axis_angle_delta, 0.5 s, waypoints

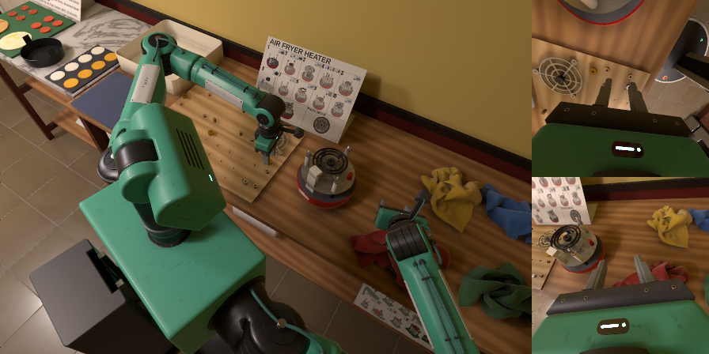R 567 -216 1101, 69 42 -59, 52 -85 0, 52. L 481 193 1010, 1 0 -100, -93 -37 -1, 32. Base. Camera -10 -323 1887, 40 43 -81, 74 -67 1

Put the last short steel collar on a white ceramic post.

right position: 0.0 0.0 0.0; rotation: -0.87 0.35 -0.34 0.1
left position: -6.6 5.3 -9.9; rotation: -0.07 0.11 -0.99 3.1
base: 0.0 0.0 0.0
